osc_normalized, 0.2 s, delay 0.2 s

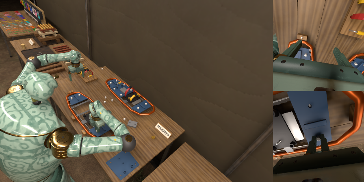R 383 -155 876, 0 -1 -100, -13 -99 1, 15. L 572 339 952, 0 0 -100, 99 -13 0, 102. Base. Camera -77 -744 1829, 64 45 -62, 65 -75 12

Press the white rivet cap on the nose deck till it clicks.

[0.003, 0.007, -0.002, -0.003, 0.003, -0.001, -0.27, 0.000, 0.000, 0.000, 0.000, 0.000, 0.000, -0.86, 0.000, 0.000, 0.000]
